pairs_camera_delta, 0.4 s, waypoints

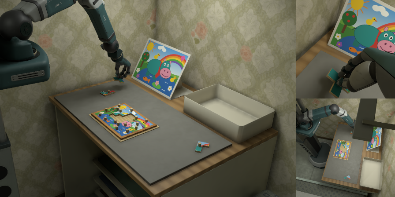R -154 -126 1907, -28 77 58, 83 -10 54, 3, tips 15 37 124, 22 54 125, 4 57 126. Camera 850, 2 -89 -45

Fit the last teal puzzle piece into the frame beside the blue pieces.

position x=-20 y=+22 z=-45 rotation rx=-6.1 ry=+21.3 rz=+35.0 grip=-3 thumb thumb_x=+0 thumb_y=+5 thumb_z=-1 index index_x=+0 index_y=-3 index_z=-1 middle middle_x=+0 middle_y=-3 middle_z=-1
